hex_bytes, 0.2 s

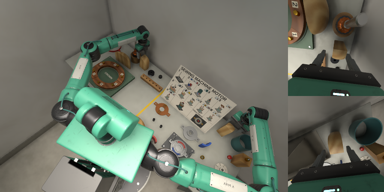R 605 873 264, 0 100 0, 54 0 -84, 69. L 21 867 843, 0 100 0, 74 0 67, 69. Base. Camera 1015, 4 88 47, 100 -4 0

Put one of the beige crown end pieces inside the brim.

7FE7FD7FD8008008005F077989883A80380C7E45F1800800800
